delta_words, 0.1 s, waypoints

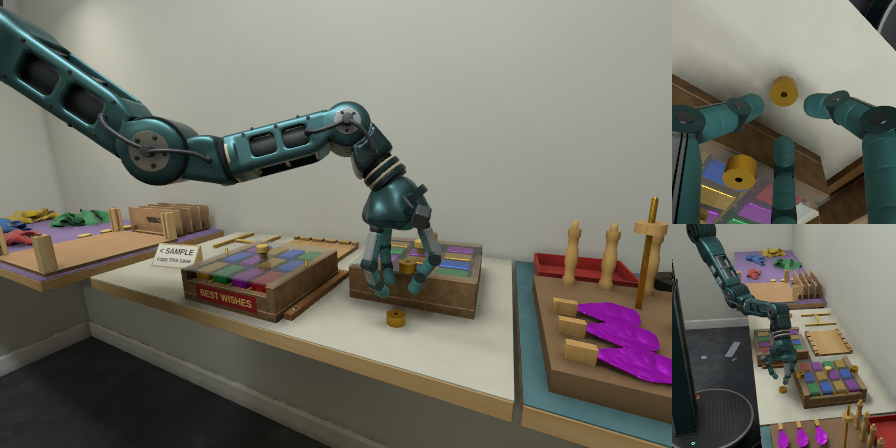R 84 193 452, 0 100 0, -93 0 36, 37, tips 0 -27 153, 23 14 152, -23 13 152. Base. Camera 261, -1 21 98, 100 4 0

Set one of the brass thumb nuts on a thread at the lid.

R down 35 ccw 1 open 1i500500500m500500500
